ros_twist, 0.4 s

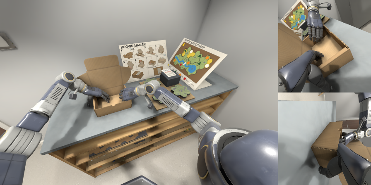R 602 -116 877, 70 0 -71, -4 100 -4, 34, tips 15 22 124, 21 71 125, 4 71 125, -13 72 122, -28 74 109. L 620 79 868, 0 4 -100, -2 100 4, 96, tips 15 15 122, 21 -109 123, 4 -109 124, -13 -110 120, -28 -108 100. Base. Head -19 43. Camera 112 -28 1378, 69 -24 -68, -33 -94 0

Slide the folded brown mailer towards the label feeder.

right_twist: {linear: {x: 0.000, y: -0.001, z: 0.042}, angular: {x: 0.00, y: 0.01, z: 0.00}}
right_gripper: {position: 0.048}
right_thumb: {thumb_x: -0.001, thumb_y: -0.025, thumb_z: -0.001}
right_index: {index_x: 0.000, index_y: 0.028, index_z: 0.000}
right_middle: {middle_x: 0.000, middle_y: 0.028, middle_z: 0.000}
right_ring: {ring_x: -0.001, ring_y: 0.024, ring_z: 0.000}
right_little: {little_x: 0.000, little_y: 0.026, little_z: 0.000}
left_twist: {linear: {x: -0.002, y: 0.000, z: 0.044}, angular: {x: 0.00, y: 0.00, z: 0.00}}
left_gripper: {position: 0.096}
left_thumb: {thumb_x: 0.000, thumb_y: -0.022, thumb_z: 0.008}
left_index: {index_x: 0.000, index_y: 0.023, index_z: 0.008}
left_middle: {middle_x: -0.001, middle_y: 0.018, middle_z: 0.004}
left_ring: {ring_x: 0.000, ring_y: 0.025, ring_z: 0.003}
left_little: {little_x: 0.002, little_y: 0.023, little_z: 0.015}
cmd_vel: {linear: {x: 0.000, y: 0.000}, angular: {z: 0.000}}
head: {pan: 0.00, tilt: 0.00}
